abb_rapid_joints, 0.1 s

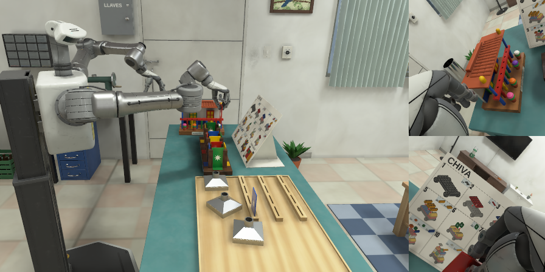R joints 87 22 -69 79 45 -96 92, 775 21 240, 9 -4 -100, 92 -37 9, 0, tips 17 42 134, 26 56 136, 6 57 135, -12 47 60. L joints 92 96 -77 125 -104 74 -111, 512 333 266, 0 0 -100, -97 -26 0, 104, tips 9 10 133, 25 -112 135, 6 -113 135, -11 -113 131. Torso joints 694. Base. Camera 37 -1272 649, 42 84 -36, 90 -44 1
T_ROB_R: MoveAbsJ [87.2,22.0,-69.1,78.8,45.4,-96.0,91.6], vmax, fine, tool0;
T_ROB_R: g_MoveTo 0.0;
T_ROB_R: Set_thumb [17.2,42.1,133.9];
T_ROB_R: Set_index [26.4,55.8,135.6];
T_ROB_R: Set_middle [6.3,57.5,134.9];
T_ROB_R: Set_ring [-11.6,47.1,60.1];
T_ROB_L: MoveAbsJ [91.7,95.7,-76.6,124.9,-103.7,73.8,-111.4], vmax, fine, tool0;
T_ROB_L: g_MoveTo 103.7;
T_ROB_L: Set_thumb [8.8,9.9,133.1];
T_ROB_L: Set_index [24.9,-112.5,134.8];
T_ROB_L: Set_middle [6.5,-112.6,135.3];
T_ROB_L: Set_ring [-11.4,-113.2,131.3];
Set_torso [693.6];
Set_base [0.0,0.0,0.0];

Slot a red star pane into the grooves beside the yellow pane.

T_ROB_R: MoveAbsJ [89.4,14.1,-70.3,67.3,44.6,-92.3,90.4], vmax, fine, tool0;
T_ROB_R: Set_thumb [16.7,56.1,128.9];
T_ROB_R: Set_index [23.9,47.6,132.5];
T_ROB_R: Set_middle [6.3,51.5,131.6];
T_ROB_R: Set_ring [-11.1,46.4,60.4];
T_ROB_L: MoveAbsJ [91.6,95.6,-76.7,124.9,-103.8,73.7,-111.3], vmax, fine, tool0;
Set_base [0.1,0.2,0.0];
